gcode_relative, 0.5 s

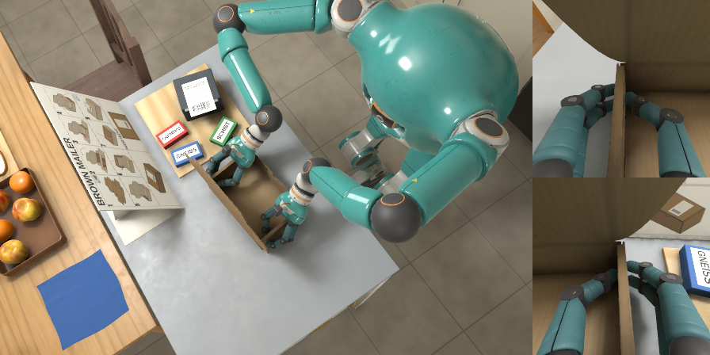R 618 -129 817, 83 5 -55, 9 -100 4, 9, tips 0 -12 145, 12 13 147, -12 13 146. L 590 95 817, 78 16 -61, 13 -99 -10, 4, tips 0 11 143, 12 -11 145, -12 -9 144. Base. Camera 671 386 2018, -13 -34 -93, -83 55 -8

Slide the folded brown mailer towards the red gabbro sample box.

T1 G91 G1 X-3.8 Y-1.8 Z21.7 A-0.1 B-0.4 C-0.2 S35.1
T1 M100 (thumb) 0.0 -12.3 2.9
T1 M100 (index) 0.0 7.5 0.1
T1 M100 (middle) 0.0 7.0 0.0
T2 G91 G1 X-4.2 Y-0.1 Z21.6 A0.0 B0.0 C0.0 S17.3
T2 M100 (thumb) 0.0 18.4 5.6
T2 M100 (index) 0.0 -16.6 3.4
T2 M100 (middle) 0.0 -16.7 3.4
